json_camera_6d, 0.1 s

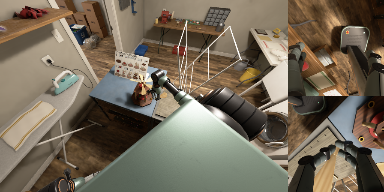R 98 18 819, 3 65 76, -53 -63 56, 0, tips 0 -10 145, 12 6 145, -12 9 147. L -309 459 500, -4 59 81, 81 -46 37, 126, tips 0 75 145, 12 -74 147, -12 -74 147. Base. Camera 1684, 0 -57 -82
{"right": {"position": [0.098, 0.018, 0.819], "rotation": [-0.847, 0.418, -0.328, -0.530, -0.633, 0.564], "gripper": 0.000, "thumb": [0.000, -0.010, 0.145], "index": [0.012, 0.006, 0.145], "middle": [-0.012, 0.009, 0.147]}, "left": {"position": [-0.309, 0.459, 0.500], "rotation": [-0.588, -0.666, 0.460, 0.808, -0.458, 0.370], "gripper": 0.126, "thumb": [0.000, 0.075, 0.145], "index": [0.012, -0.074, 0.147], "middle": [-0.012, -0.074, 0.147]}, "base": [0.000, 0.000, 0.000]}

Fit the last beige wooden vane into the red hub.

{"right": {"position": [0.086, -0.007, 0.809], "rotation": [-0.958, 0.260, -0.122, -0.282, -0.768, 0.575], "gripper": 0.000, "thumb": [0.000, -0.002, 0.142], "index": [0.012, 0.004, 0.145], "middle": [-0.012, -0.002, 0.142]}, "left": {"position": [-0.309, 0.459, 0.500], "rotation": [-0.588, -0.666, 0.460, 0.808, -0.458, 0.370], "gripper": 0.126, "thumb": [0.000, 0.075, 0.145], "index": [0.012, -0.074, 0.147], "middle": [-0.012, -0.074, 0.147]}, "base": [0.000, 0.000, 0.000]}
